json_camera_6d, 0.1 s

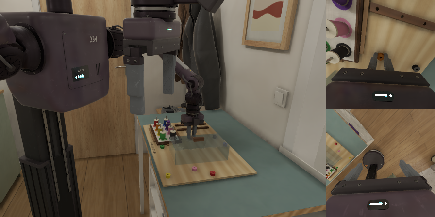R -14 -22 383, -1 94 34, -40 31 -87, 110. L 148 144 1184, -1 94 33, 93 -11 35, 18. Base. Camera 559, 1 -94 -34
{"right": {"position": [-0.014, -0.022, 0.383], "rotation": [0.918, 0.143, -0.370, -0.397, 0.305, -0.866], "gripper": 0.110}, "left": {"position": [0.148, 0.144, 1.184], "rotation": [-0.368, -0.313, 0.876, 0.930, -0.111, 0.351], "gripper": 0.018}, "base": [0.000, 0.000, 0.000]}

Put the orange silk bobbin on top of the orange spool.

{"right": {"position": [-0.014, -0.022, 0.383], "rotation": [0.918, 0.142, -0.370, -0.397, 0.306, -0.865], "gripper": 0.110}, "left": {"position": [0.145, 0.123, 1.178], "rotation": [-0.368, -0.313, 0.876, 0.930, -0.111, 0.351], "gripper": 0.000}, "base": [0.000, 0.000, 0.000]}
